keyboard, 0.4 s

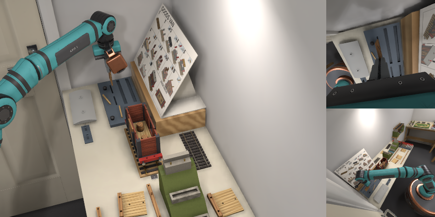R -273 1096 1516, 0 100 0, 96 0 29, 4. Base. Camera 1243, -3 66 75, 100 4 0

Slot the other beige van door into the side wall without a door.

> d39 r63 s68 x4
